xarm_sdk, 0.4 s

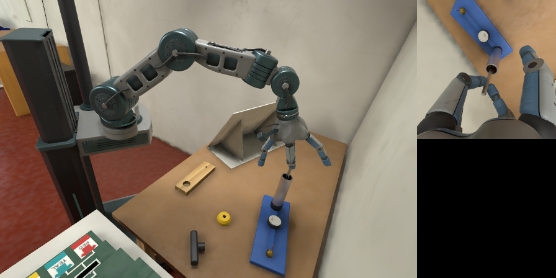R 522 -494 967, 25 -23 -94, 69 73 0, 4, tips 0 -11 157, 97 0 155, 0 12 157, -97 0 155. Base. Camera 34 -854 1372, 38 75 -54, 91 -41 8
arm.set_servo_cartesian([522.1, -493.8, 967.0, 179.8, 20.0, 136.4])
arm.set_gripper_position(22)
arm.move_thumb(0.0, -10.9, 156.7)
arm.move_index(97.2, 0.0, 155.4)
arm.move_middle(0.0, 12.2, 156.9)
arm.move_ring(-97.2, 0.0, 155.4)
base.move(0.0, 0.0, 0.0)

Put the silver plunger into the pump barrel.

arm.set_servo_cartesian([521.6, -493.4, 949.8, 179.8, 20.1, 136.5])
arm.set_gripper_position(0)
arm.move_thumb(0.0, 0.0, 150.8)
arm.move_index(97.3, 0.0, 155.3)
arm.move_middle(0.0, -4.1, 147.1)
arm.move_ring(-97.3, 0.0, 155.4)
